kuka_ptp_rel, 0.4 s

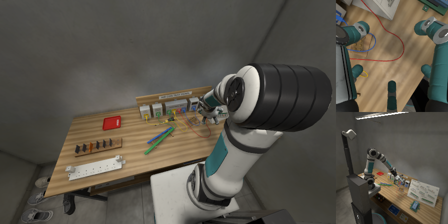R joints 23 3 136 131 -24 44, 449 -243 250, 25 -43 -87, -86 31 -40, 114, tips 0 -65 147, 62 -20 147, 38 52 147, -38 52 147, -62 -20 147. Torso joints 784. Base. Head -14 49. Camera 17 167 878, 64 -16 -75, -24 -97 0

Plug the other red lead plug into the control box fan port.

END
